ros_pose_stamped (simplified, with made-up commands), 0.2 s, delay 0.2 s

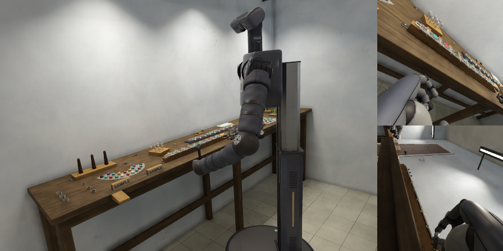R 204 -354 37, 89 -28 -37, 46 58 67, 0, tips 15 37 124, 16 58 125, 7 45 63, -10 43 56, -22 42 50. L 334 30 12, -53 -81 -24, -85 49 22, 28, tips 16 -17 107, 17 -77 108, 6 -44 74, -10 -40 66, -21 -39 60. Base. Camera 228 1330 521, 14 -97 -22, -99 -13 -9
right_pose: {position: {x: 0.2038, y: -0.3542, z: 0.0365}, orientation: {x: 0.439, y: 0.701, z: 0.138, w: 0.545}}
right_gripper: {position: 0.0000}
right_thumb: {thumb_x: 0.0155, thumb_y: 0.0371, thumb_z: 0.1240}
right_index: {index_x: 0.0164, index_y: 0.0575, index_z: 0.1254}
right_middle: {middle_x: 0.0065, middle_y: 0.0453, middle_z: 0.0629}
right_ring: {ring_x: -0.0101, ring_y: 0.0435, ring_z: 0.0557}
right_little: {little_x: -0.0221, little_y: 0.0421, little_z: 0.0505}
left_pose: {position: {x: 0.3344, y: 0.0305, z: 0.0122}, orientation: {x: 0.452, y: -0.645, z: 0.231, w: 0.571}}
left_gripper: {position: 0.0283}
left_thumb: {thumb_x: 0.0161, thumb_y: -0.0168, thumb_z: 0.1066}
left_index: {index_x: 0.0166, index_y: -0.0767, index_z: 0.1081}
left_middle: {middle_x: 0.0063, middle_y: -0.0435, middle_z: 0.0740}
left_ring: {ring_x: -0.0099, ring_y: -0.0404, ring_z: 0.0660}
left_little: {little_x: -0.0212, little_y: -0.0389, little_z: 0.0598}
base: {forward: 0.0000, left: 0.0000, turn_left: 0.000}

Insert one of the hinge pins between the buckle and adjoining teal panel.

right_pose: {position: {x: 0.2056, y: -0.3566, z: 0.0364}, orientation: {x: 0.433, y: 0.703, z: 0.140, w: 0.546}}
right_thumb: {thumb_x: 0.0171, thumb_y: 0.0492, thumb_z: 0.1199}
right_index: {index_x: 0.0179, index_y: 0.0462, index_z: 0.1208}
right_middle: {middle_x: 0.0065, middle_y: 0.0454, middle_z: 0.0630}
right_ring: {ring_x: -0.0104, ring_y: 0.0429, ring_z: 0.0560}
right_little: {little_x: -0.0215, little_y: 0.0416, little_z: 0.0508}
left_pose: {position: {x: 0.3346, y: 0.0305, z: 0.0122}, orientation: {x: 0.451, y: -0.645, z: 0.231, w: 0.572}}
left_gripper: {position: 0.0282}
left_thumb: {thumb_x: 0.0160, thumb_y: -0.0165, thumb_z: 0.1065}
left_index: {index_x: 0.0166, index_y: -0.0768, index_z: 0.1081}
left_middle: {middle_x: 0.0063, middle_y: -0.0440, middle_z: 0.0743}
left_little: {little_x: -0.0209, little_y: -0.0389, little_z: 0.0600}
